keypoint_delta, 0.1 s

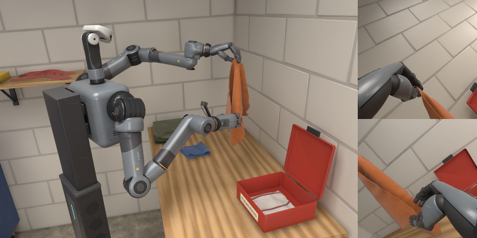R 206 487 1215, 19 26 95, 98 0 -20, 32, tips 16 22 123, 26 71 125, 6 71 125, -15 71 121. L 256 245 1294, 70 70 -14, -69 72 13, 0, tips 13 -42 124, 24 -49 124, 6 -50 126, -13 -48 121. Base. Camera 844, -2 37 93, 100 6 0

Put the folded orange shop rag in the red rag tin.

R500502513495500501504500499t500500500i500500500m500500500r500500500 L500500500500499500500499500t510459476i498520489m500515491r500500500 B500500500
